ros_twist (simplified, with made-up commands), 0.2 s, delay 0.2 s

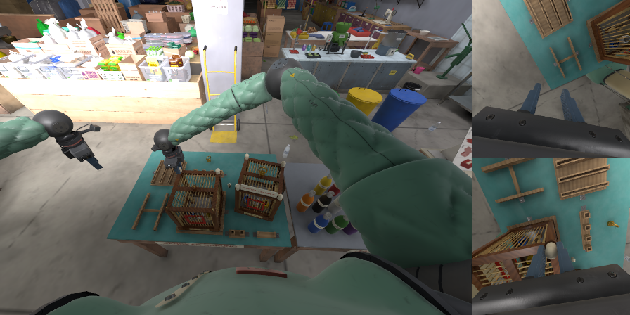R 658 231 1026, 0 0 -100, 99 -16 0, 22. L 631 541 1151, 0 0 -100, -76 -65 0, 40. Base. Head -7 49. Camera 142 0 1681, 65 -8 -76, -12 -99 1

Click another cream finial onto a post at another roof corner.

right_twist: {linear: {x: -0.003, y: 0.000, z: -0.020}, angular: {x: 0.00, y: 0.00, z: 0.00}}
right_gripper: {position: 0.000}
left_twist: {linear: {x: 0.000, y: 0.000, z: 0.000}, angular: {x: 0.00, y: 0.00, z: 0.00}}
left_gripper: {position: 0.040}
cmd_vel: {linear: {x: 0.000, y: 0.000}, angular: {z: 0.00}}
head: {pan: 0.00, tilt: 0.00}
